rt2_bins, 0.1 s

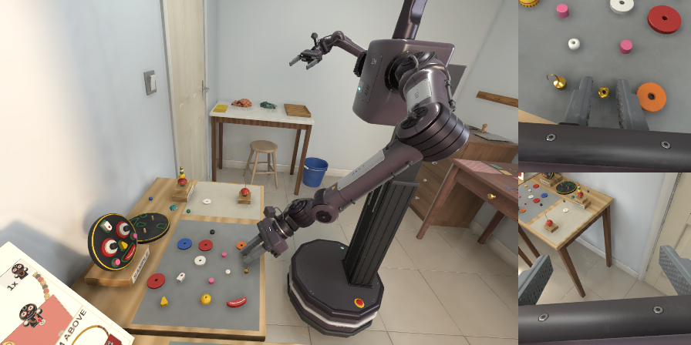R 354 -430 488, 63 61 -47, 70 -71 2, 110. L 498 471 17, 71 26 -66, 35 -94 0, 24. Base. Camera 469 969 566, 3 -88 -47, -99 -8 9

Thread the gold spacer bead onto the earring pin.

0 128 128 128 128 128 128 0 128 128 128 128 128 128 255 128 128 128
